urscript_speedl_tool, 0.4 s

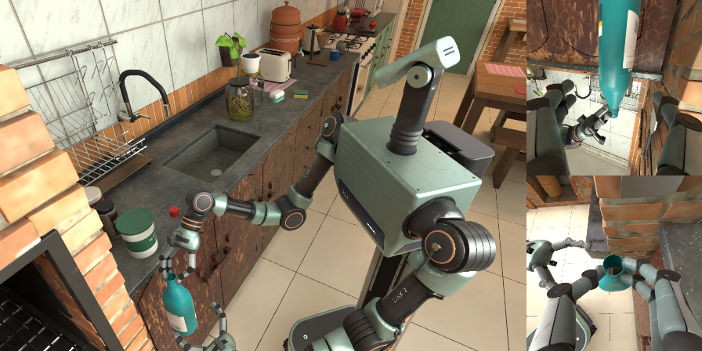R -255 802 559, -31 74 -60, -89 0 47, 20, tips 0 -20 145, 12 19 147, -12 15 146. L -185 904 476, -68 7 73, -73 0 -68, 111, tips 0 64 146, 12 -64 147, -12 -64 147. Camera 1025, 0 61 79, 100 -1 0

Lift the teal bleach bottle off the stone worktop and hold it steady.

speedl(in_tool([0.000, 0.000, 0.000, 0.00, 0.00, 0.00]), a=5) # right
rq_move(244) # right
set_thumb([0.000, 0.000, 0.000]) # right
set_index([0.000, 0.000, 0.000]) # right
set_middle([0.000, 0.000, 0.000]) # right
speedl(in_tool([0.003, 0.005, 0.158, 0.00, -0.02, 0.04]), a=5) # left
rq_move(53) # left
set_thumb([0.000, -0.012, -0.001]) # left
set_index([0.000, 0.015, 0.000]) # left
set_middle([0.000, 0.015, 0.000]) # left
